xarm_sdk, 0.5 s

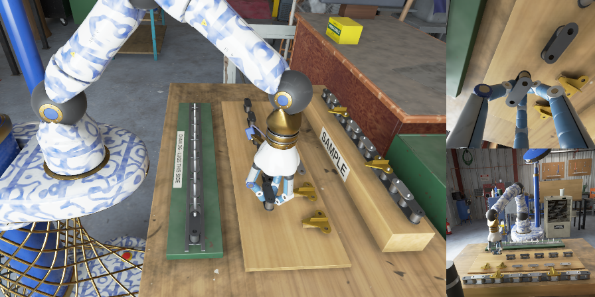R 534 -168 52, 0 0 -100, 100 1 0, 8, tips 0 -14 145, 8 8 143, -8 8 143. Base. Camera 381 -628 533, 7 79 -60, 100 -5 5
arm.set_servo_cartesian([533.6, -167.7, 52.2, 179.7, 0.2, 90.8])
arm.set_gripper_position(48)
arm.move_thumb(0.0, -14.2, 145.5)
arm.move_index(7.6, 7.5, 143.1)
arm.move_middle(-8.1, 7.7, 142.8)
base.move(0.0, 0.0, 0.0)

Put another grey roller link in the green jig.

arm.set_servo_cartesian([423.7, -159.2, 81.0, 180.0, 0.1, 90.9])
arm.set_gripper_position(0)
arm.move_thumb(0.0, -9.5, 142.7)
arm.move_index(6.3, 4.1, 141.9)
arm.move_middle(-6.7, 4.5, 141.7)
base.move(0.1, -0.1, 0.0)
